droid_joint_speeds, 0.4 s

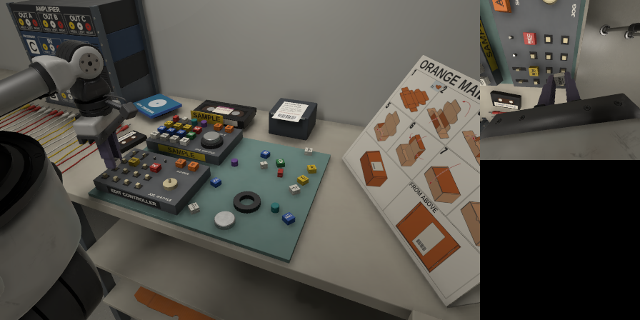R joints -100 86 82 109 91 99 59, 567 345 77, 0 0 -100, -92 -39 0, 19. Torso joints 583. Base. Camera 227 -218 470, 69 45 -57, 52 -85 -4

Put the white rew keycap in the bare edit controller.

[-0.06, -0.03, 0.06, -0.14, 0.06, -0.05, 0.74, 1.00, 0.000, 0.000, 0.000, 0.000]
